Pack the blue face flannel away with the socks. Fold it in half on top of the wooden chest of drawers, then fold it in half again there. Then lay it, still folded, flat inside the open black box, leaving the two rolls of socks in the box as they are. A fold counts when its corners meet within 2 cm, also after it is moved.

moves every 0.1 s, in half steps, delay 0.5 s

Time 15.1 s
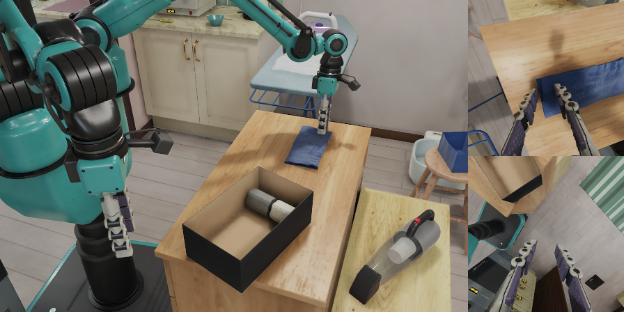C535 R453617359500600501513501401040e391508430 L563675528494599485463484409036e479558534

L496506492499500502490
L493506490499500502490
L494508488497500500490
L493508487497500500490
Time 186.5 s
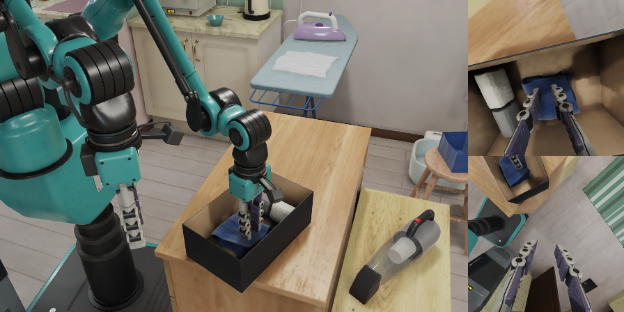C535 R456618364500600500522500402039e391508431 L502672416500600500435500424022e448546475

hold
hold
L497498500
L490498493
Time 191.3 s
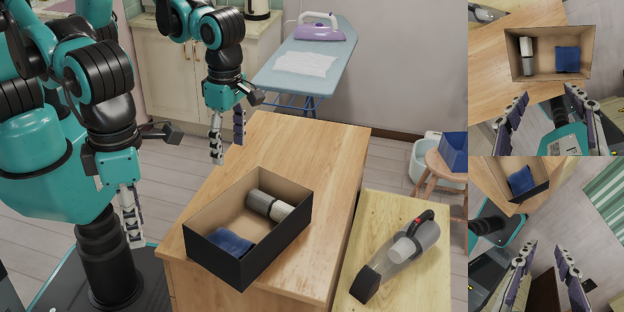C535 R456618364500600500522500402039e391508431 L492628434500600499451499413081e427516501

hold
hold
hold
hold
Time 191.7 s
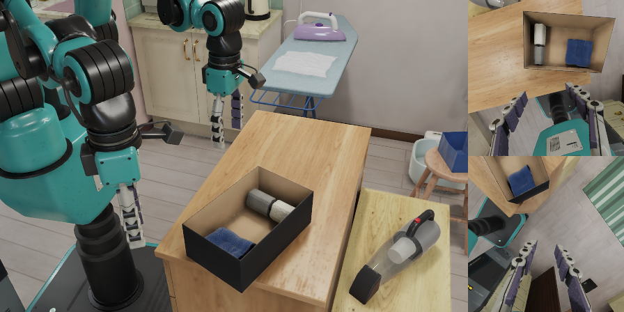C535 R456618364500600500522500402039e391508431 L491627445500600499459499409081e424513507

hold
hold
hold
hold
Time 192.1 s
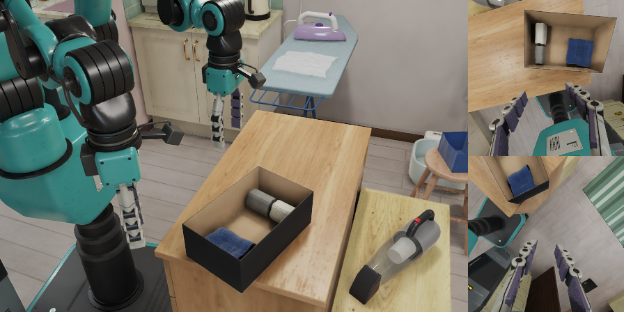C535 R456618364500600500522500402039e391508431 L491626446499600500459500409081e424513507

hold
hold
hold
hold
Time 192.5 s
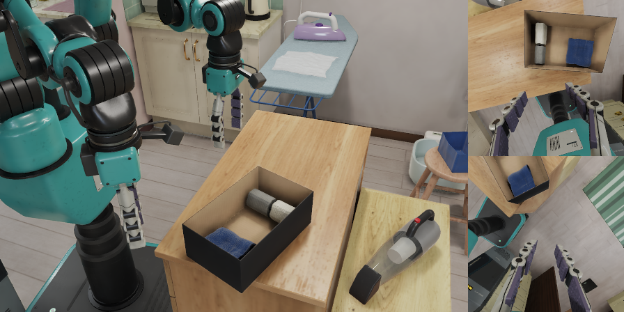C535 R456618364500600500522500402039e391508431 L491626445499600500459500409081e424513507

done
